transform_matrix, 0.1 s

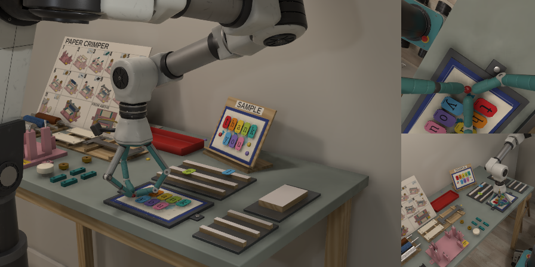R 373 -12 -9, -5 0 -100, 100 -5 -5, 13, tips 0 -13 167, 11 7 167, -11 7 167. Base. Camera -517 -753 510, 81 51 -29, 53 -85 0
matrix: 0.049 0.998 -0.046 0.373 0.999 -0.049 0.004 -0.012 0.002 -0.046 -0.999 -0.009; gripper: 0.013; thumb: 0.000 -0.013 0.167; index: 0.011 0.007 0.167; middle: -0.011 0.007 0.167
base: 0.000 0.000 0.000

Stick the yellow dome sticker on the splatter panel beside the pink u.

matrix: 0.084 0.995 -0.046 0.392 0.996 -0.084 0.007 -0.001 0.003 -0.047 -0.999 0.008; gripper: 0.026; thumb: 0.000 -0.020 0.167; index: 0.017 0.010 0.167; middle: -0.017 0.010 0.167
